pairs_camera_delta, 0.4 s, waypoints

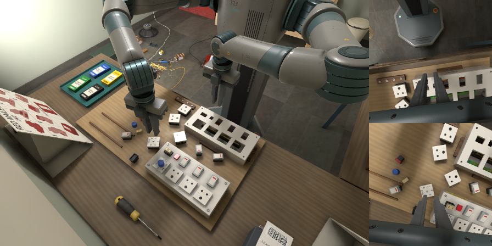R -116 28 743, 3 61 79, 92 30 -27, 20. L 138 -91 844, 4 62 79, 79 46 -40, 17. Base. Camera 727, -3 -61 -79

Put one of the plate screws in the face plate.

R: position x=-21 y=+2 z=-1 rotation rx=-0.4 ry=-0.7 rz=-0.6 | L: position x=-124 y=-36 z=+73 rotation rx=+0.2 ry=-0.5 rz=+0.4 | base forward=+0 left=+0 turn_left=+0.0
